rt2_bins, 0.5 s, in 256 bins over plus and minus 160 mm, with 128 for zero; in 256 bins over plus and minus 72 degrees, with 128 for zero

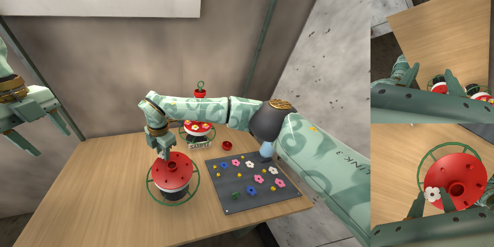R 466 86 153, 1 1 -100, -67 -74 -1, 36. L 379 340 317, 1 0 -100, 95 -32 1, 60. Base. Head 0 38. Camera 159 0 541, 79 0 -61, 0 -100 0

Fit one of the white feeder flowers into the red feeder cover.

0 128 129 122 128 128 128 196 128 128 128 128 128 128 117 128 128 128 128 128
